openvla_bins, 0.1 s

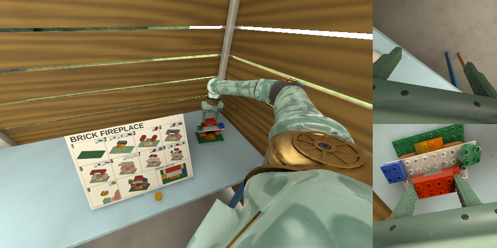R 139 -23 743, -2 77 64, -99 9 -14, 63. L -382 314 91, 0 77 64, -66 48 -57, 110. Base. Head -48 40. Camera 1307, 0 -77 -64

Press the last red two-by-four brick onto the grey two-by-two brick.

128 127 127 128 128 128 122 128 128 128 128 128 128 255 128 128 128 128 128
